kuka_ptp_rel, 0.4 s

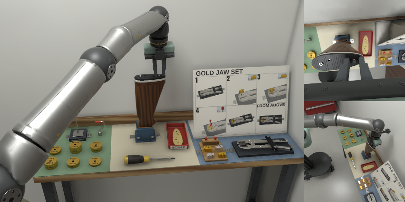R joints 37 63 10 27 -9 88 147, 635 -416 309, 5 -3 -100, 0 -100 3, 20. Torso joints 575. Camera -435 -286 821, 86 -8 -51, -10 -100 -1

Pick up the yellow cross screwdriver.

PTP_REL {A1 1.62, A2 -2.22, A3 5.13, A4 3.26, A5 -4.72, A6 -0.08, A7 0.38}
GRIP(60.4)
